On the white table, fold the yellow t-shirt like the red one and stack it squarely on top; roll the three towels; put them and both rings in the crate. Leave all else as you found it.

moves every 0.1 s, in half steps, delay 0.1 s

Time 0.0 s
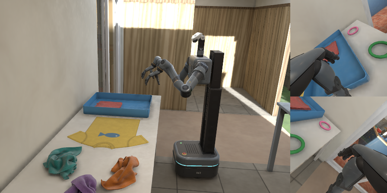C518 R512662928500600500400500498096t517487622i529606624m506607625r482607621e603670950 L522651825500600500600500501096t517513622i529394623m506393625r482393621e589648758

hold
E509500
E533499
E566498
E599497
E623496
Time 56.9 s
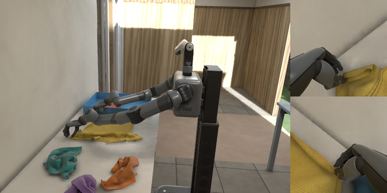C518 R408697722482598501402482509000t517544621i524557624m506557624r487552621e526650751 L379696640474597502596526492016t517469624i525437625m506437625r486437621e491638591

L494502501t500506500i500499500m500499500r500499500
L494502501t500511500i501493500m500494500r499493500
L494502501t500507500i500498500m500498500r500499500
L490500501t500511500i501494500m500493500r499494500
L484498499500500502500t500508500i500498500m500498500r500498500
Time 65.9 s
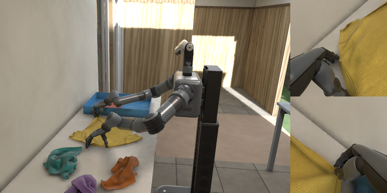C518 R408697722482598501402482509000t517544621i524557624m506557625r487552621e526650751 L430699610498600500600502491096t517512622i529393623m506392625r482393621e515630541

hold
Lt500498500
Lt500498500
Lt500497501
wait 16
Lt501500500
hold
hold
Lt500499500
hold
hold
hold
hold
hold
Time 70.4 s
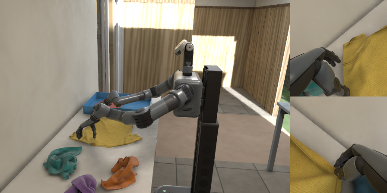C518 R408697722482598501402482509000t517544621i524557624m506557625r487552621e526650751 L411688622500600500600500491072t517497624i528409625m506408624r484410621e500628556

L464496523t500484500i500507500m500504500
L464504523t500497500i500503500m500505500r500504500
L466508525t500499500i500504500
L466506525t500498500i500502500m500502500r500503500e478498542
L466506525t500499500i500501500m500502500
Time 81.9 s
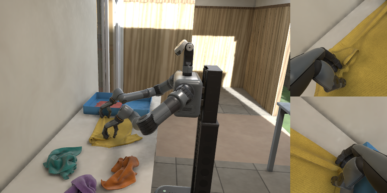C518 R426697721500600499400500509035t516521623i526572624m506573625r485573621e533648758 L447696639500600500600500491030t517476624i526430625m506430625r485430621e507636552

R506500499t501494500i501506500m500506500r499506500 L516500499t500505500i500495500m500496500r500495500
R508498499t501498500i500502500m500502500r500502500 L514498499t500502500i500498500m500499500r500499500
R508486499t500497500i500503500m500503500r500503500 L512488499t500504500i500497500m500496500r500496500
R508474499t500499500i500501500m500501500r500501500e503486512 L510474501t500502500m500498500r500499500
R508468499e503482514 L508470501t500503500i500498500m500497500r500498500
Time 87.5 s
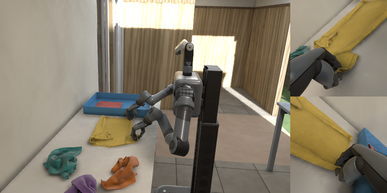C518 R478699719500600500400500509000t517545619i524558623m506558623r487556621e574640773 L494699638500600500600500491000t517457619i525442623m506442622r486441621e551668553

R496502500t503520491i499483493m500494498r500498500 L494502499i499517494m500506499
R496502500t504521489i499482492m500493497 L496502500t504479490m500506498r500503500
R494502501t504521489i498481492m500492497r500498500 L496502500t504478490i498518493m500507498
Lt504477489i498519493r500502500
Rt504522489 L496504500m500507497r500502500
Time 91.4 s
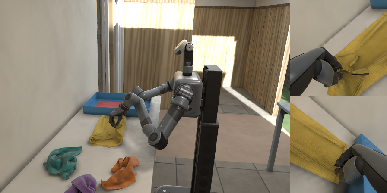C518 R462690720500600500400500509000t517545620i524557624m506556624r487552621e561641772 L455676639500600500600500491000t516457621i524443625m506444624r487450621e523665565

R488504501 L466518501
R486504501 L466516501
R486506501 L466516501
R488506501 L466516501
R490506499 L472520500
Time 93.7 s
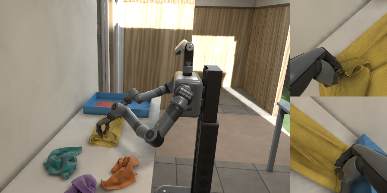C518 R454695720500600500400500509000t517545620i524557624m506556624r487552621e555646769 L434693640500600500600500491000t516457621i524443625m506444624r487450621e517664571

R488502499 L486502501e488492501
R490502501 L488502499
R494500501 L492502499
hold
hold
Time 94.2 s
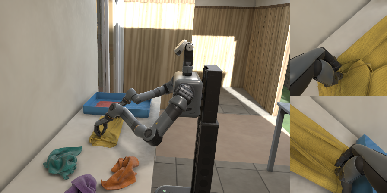C518 R452696720500600500400500509000t517545620i524557624m506556624r487552621e553646768 L431694640500600500600500491000t516457621i524443625m506444624r487450621e515663571

hold
hold
R496500500t503521490i498481493m500492497 L496502500t505476488i498520491m500509496
R492502501t502509496i499490496m500497498r500504500e492494501 L492502501t503488495i499511495m500504498r500496500
R490502501t500495502i500499499m500502500r499507500 L490500501t501503501i500501499m500498500r499492500
R490500501t500490503i500503500m500503501r499507500 L490500501t501508502i500498499m500497500
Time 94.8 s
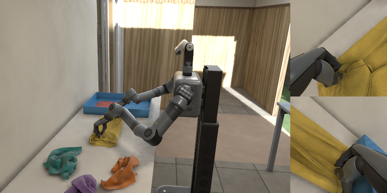C518 R451696720500600500400500509000t517544621i524557625m506556624r487553621e552646768 L429694640500600500600500491000t516457621i524443625m506444624r487448621e515662572

R492502499t500485504i501505500m500506501r499507500 L490500499t501513503i500495500m500494501r499492500
R492500499t500489502i500504500m500504500r500503500 L490500499i500496500m500496501r500496500
R492500501t500493500i500505500m500505500r500505500 L490500499t500508501i501494500m500495500r499494500
R490500501t500499500i500501500m500501500r500502500 L490500501t500501500i500498500m500498500r500497500
R488500501t500498500i500504500m500504500r500505500 L488500501t500502500i500497500m500496500r500495500
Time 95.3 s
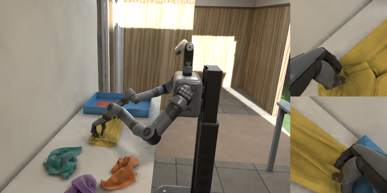C518 R448697721500600500400500509016t517530624i525563625m506563624r486562621e550646767 L427694640500600500600500491017t517471624i525437624m506437625r486438621e513662573

R486500499r500503500 L484500501m500498500r500497500
R484500501t500497500i500504500m500504500r500504500 L484500501t500503500i500497500m500497500r500496500
R484500501t500498500i500502500m500502500r500502500 L486500499t500502500i500498500m500499500r500499500
R484498499t500497500i500503500m500503500r500503500 L486500499t500503500i500497500m500497500r500497500
R484500499i500502500m500502500 L484500501m500498500r500499500
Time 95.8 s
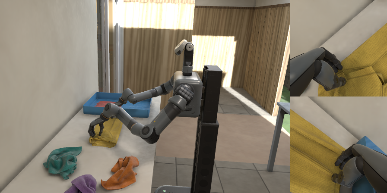C518 R444697721500600500400500509023t517527624i525567625m506567624r486567621e547647766 L423694640500600500600500491023t517473624i525434625m506434625r486433621e511661575

R484500501t500497500i500503500m500503500r500503500 L484500501t500503500i500497500m500497500r500497500
R484500501 L484500501
R486500501t500496500i500503500m500503500r500503500 L486500499t500503500i500497500m500497500r500497500
R486500499t500498500 L486498499t500502500i500498500m500498500
R484500499t500497500i500503500m500503500r500503500 L484500499t500503500i500497500m500497500r500497500
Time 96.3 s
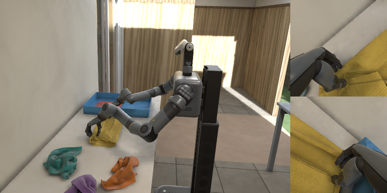C518 R440697721500600500400500509030t517524624i526570625m506570624r485571621e544647764 L419694641500600500600500491030t517476624i526430625m506430625r485430621e509659577

R484496499 L486498501t500502500r500499500
R488480501t500496500i500504500m500503500r500503500 L490484501t500504500i500496500m500496500r500496500
R494464499t500497500i500502500 L492468499t500502500i500499500m500498500r500498500
R496454496t500495500i500504500m500504500r500504500 L494462497t500505500i500495500m500495500r500495500
R494454497t500498500i500501500m500502500r500502500 L496462496t500502500i500499500m500499500r500498500
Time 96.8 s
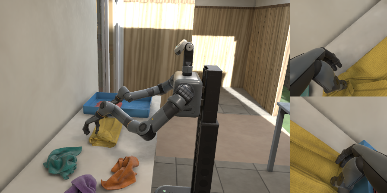C518 R437692721500600500400500509039t517519624i526575625m506575625r485575621e541646763 L415690641500600500600500491038t517480624i526426625m506426625r485426621e507657578

R494454497t500495500i500505500m500505500r500505500 L496462498t500506500i501495500m500495500r500495500
R494458497 L494466499
R498474498 L496478498
hold
Li500499500
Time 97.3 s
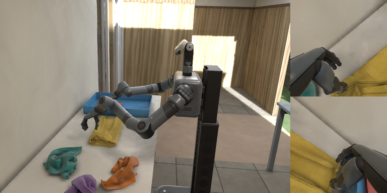C518 R435682720500600500400500509049t517514624i527580625m506580625r484580621e538643764 L414682640500600500600500490050t516486624i526421625m506420625r484420621e504655578

hold
R498500500500498500500i500499500m500499500r500499500 L502500504t500499500i500501500m500501500
R496498500500488500500 L514496519500512500500i500501500
R492494501500476500500t500501500 L527490534500524500500r500501500
R490492501500470500500i500499500m500499500 L532488541500530500500
R490494501500470500500r500499500 L532488541500530500500e497494494
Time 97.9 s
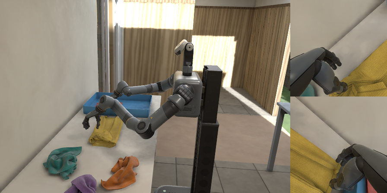C518 R434682720500600500400500500049t517514624i526579625m506579625r485579621e538642765 L417681644500600500598500482049t517486624i526421625m506421625r484420621e505655578

R490496501498470500500t500504500i500498500m500499500 L532488541500530500500t500495499i500502500m500502499r500501500
R490494501498470502500t500502500m500498500r500498500 L532488541500530500500t500498500m500502500r500502500
R490494501500472502500t500504500i500497500 L532488543500530498500t500495500i500503500m500502500
R492494501500472500500t500501500i500499500r500498500 L534488543500530498500t501500500i500501500
R490494501500470500500m500499500e486478503 L534488541502530500500t500501500
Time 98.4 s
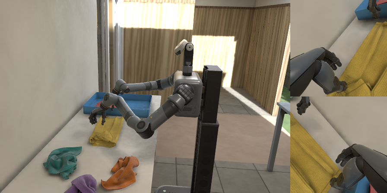C518 R432680720500600500404500472044t517517624i526577625m506577625r485578621e537638766 L426678655500600500589500455044t517483624i526423625m506423625r485422621e504654577

R490494501500470500500 L532488541502530500500t500500499r500501500
R490494501500470500500i500499500m500499500 L532488539500528500500t500499500i500501500m500501500
R490494501500470500500i500499500r500499500 L532488541500528500500t499500500i500500501m500501500r500502500
R490494501500470500500t500504500i500498500m500499500 L532488541500530498500t500496500i500502500m500501500
R492496501500470500500t500501500m500499500r500498500 L530490544500530498500t500499500m500501500
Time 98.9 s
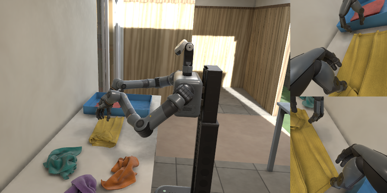C518 R429679720500600500416500446042t517518624i526576625m506576625r485577621e533634766 L434675666499600500574500433042t517482623i526424625m506424625r485424621e502653579

R492500501500470500500t500504500i500498500m500499500 L529500554500532500500m500501500
R492502501500468500500t500499500i500499500m500499500 L528508566502532500500
R492506503500468500500t500499500 L526512570502532500500m500501500
R492506501500466500500t500499500m500499500 L526512572500532500500r500501500
R492506501500466500500 L528514570500532500500
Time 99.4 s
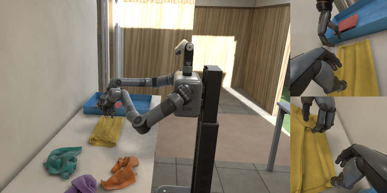C518 R427679721500600500435500424038t517519624i526574625m506575624r485575621e527633762 L442675682500600500551500414039t517481623i526425625m506425624r485425621e499651587

R492504501500468500500r500499500 L528514570500532500500
R492504501502468500500 L526512570502532500500t500496500i500502500m500501500
R492504501502466500500t500501500 L526512572502532500500t500499500i500501500r500501500
R492506501500466500500m500499500 L526512570500532500500t500497500i500502500m500501500
R494506501500468500500m500500501 L526512570500532500500t500501500i500501500
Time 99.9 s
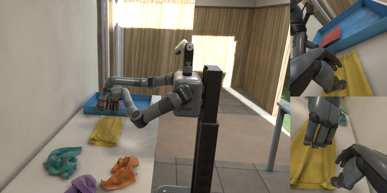C518 R424681721500600500461500408038t517519624i526574625m506574624r485574621e519632756 L450679701500600500523500403036t517479623i526427625m506426624r485426621e496647600

R494506501500468500500i500499500m500499500 L526512570500532500500
R494504501500470500500 L526512566502530500500t500501500
R496502498500480500500 L518506541502518500500i500499500
L507502513
hold
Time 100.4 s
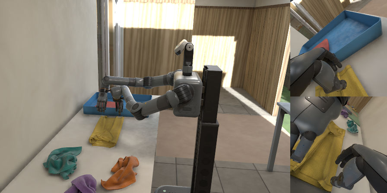C518 R423682721500600499487499401037t517520624i526573625m506573625r485574621e510630748 L456682718500600500496500400036t517480623i526427625m506427624r485426621e495642616

hold
R498512504 L498512502
R499526508 L499526508
R499534508 L499532512
R497532510 L499530512
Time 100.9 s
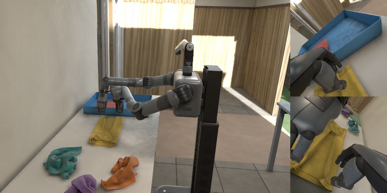C518 R423685722500600500488500401037t517520624i526573625m506573625r485574621e510630746 L456685719500600500497500400037t517480623i526427625m506427624r485426621e496642617

R497530508 L501528510
R499530508 L501528508
R499530508 L501530510
R499530508 L499528510e499492510
R499522506 L501520506e492488503
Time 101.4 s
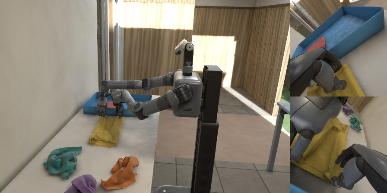C518 R422693724500600500488500401037t517520624i526573625m506573625r485574621e508632743 L456693722500600500497500400037t517480623i526427625m506427624r485426621e498643621

R500514502 L498512500e494490499
R500508500 L500508500
R500508500 L500508500
R500508500 L502508500
R500508500 L500508500
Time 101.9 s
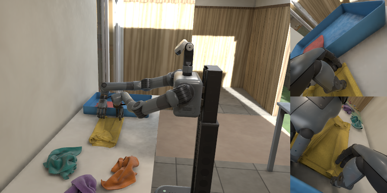C518 R422697725500600500488500401037t517520624i526573625m506573625r485574621e507632741 L456697723500600500497500400037t517480623i526427625m506427624r485426621e497642622

R500510502 L500510500
R500508500t500502500i500498500m500498500r500498500 L500510500t500498500i500502500m500502500r500502500
R500506498t500507499i500497500r501494500 L500510498t501492499i500503500r501506500
R500504498t501515497i499492499m500496499 L500510496t501483496i499508498m500504499
R500504498t502524493i499487497m500493498r500495500 L499510494t503472492i499515496m500507498
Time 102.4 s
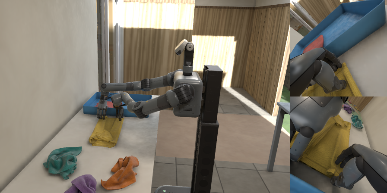C518 R422699725500600500487500401033t517522624i526572625m506572624r485572621e507633739 L456698723500600501497501400034t517478623i526428624m506428624r485429621e498642622

R500504496t503528490i499483495m500491497r500496500 L499510494498500500500t503471489i499518495m500509497r500503499
R498502496t502519493m500492498r500496500 L499506494t502479492i499514497m500508499r500504500
R498502496t501509497i499492498m500494499r500496500 L499504492m500507499r500505500
R500500496t501506498m500496500r500496500 L499506492t501490496i499511497r500505500
R500500496t501507498m500496500r500496500 L499506492t501491497i499511497m500505500r500505500
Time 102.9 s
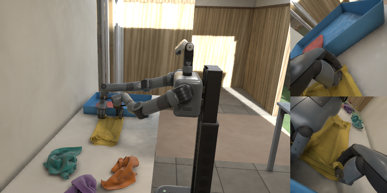C518 R422699724500600500488500401001t518545618i525561622m506563622r486564621e507633739 L456698722500600501496501400000t518455618i525439623m506437622r486435621e497643621

R500502496i499492498m500496500r500496500 Lt501492498i499510498r500504500
R497502494t501509497i499490497m500495499 L497508492t501490497i499511497m500506499r500504500
R497502494t501510497m500495499r500497500 L497508492i499512496r500504499
R497502494t502513495i499488496m500494498 L499508492t501489496i499513496m500507499r500504499
R497502494t502516493i499486495m500493497r500498500 L499508492m500507498
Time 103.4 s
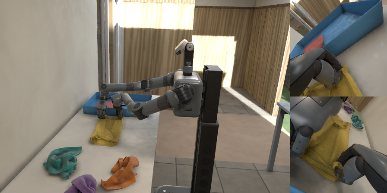C518 R422699723500600500487500401000t518544619i525560623m506561624r486559621e507633739 L456698721500600501496501400000t518455619i525439624m506439623r486440621e497643620

R500502496t502518491i499484494m500492497 L499510492t502484493i499516494m500508497r500503500
R500502496t503519491i499483494m500491497r500499500 L497510490t502481491i499518493m500509496r500503500
R498502496t503520490i499482493 L497510490t502480490
R497502494t503521490r500499500 L497510490t502480489i498519492m500510496
Ri498481492m500491496r500498500 L497510490t502479489r500502500
